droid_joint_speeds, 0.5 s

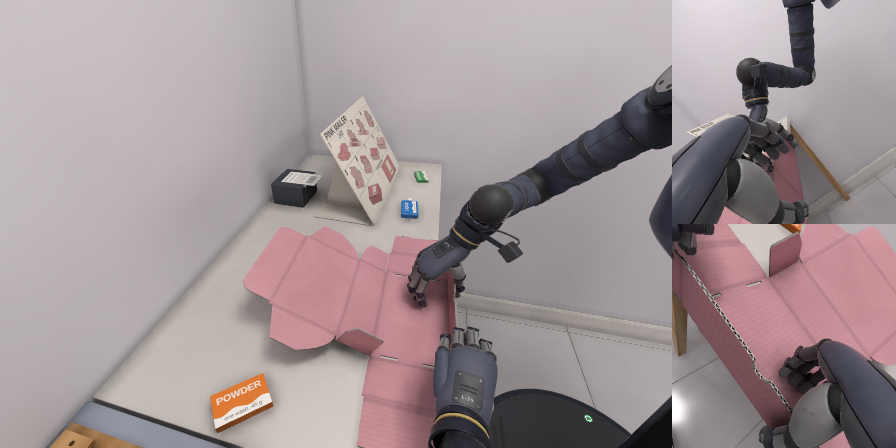R joints 28 28 -54 119 23 -87 39, 419 -55 22, -14 -5 -99, 91 39 -15, 56, tips 15 10 125, 21 82 125, 4 80 125, -12 76 122, -28 78 109. L joints 5 37 -14 101 111 -80 -82, 372 136 66, -7 -61 -79, 9 78 -62, 57, tips 16 -11 125, 21 -82 125, 4 -83 125, -13 -83 122, -28 -85 109. Torso joints 684. Base. Camera 474 461 543, 25 -79 -56, -96 -28 -4

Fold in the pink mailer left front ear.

[0.00, 0.00, 0.00, 0.00, 0.00, 0.00, 0.00, 0.43, 0.000, 0.000, 0.000, 0.000, 0.000, 0.000, 0.000, 0.000, 0.000, 0.000, 0.000, 0.000, 0.000, 0.000, 0.000, 0.34, -0.21, -0.17, -0.29, -0.12, -0.02, 0.05, 0.41, -0.002, -0.001, 0.000, 0.000, 0.000, 0.000, 0.000, 0.000, 0.000, 0.000, 0.000, 0.000, 0.000, 0.000, 0.000, 0.000, 0.000, 0.000, 0.000]
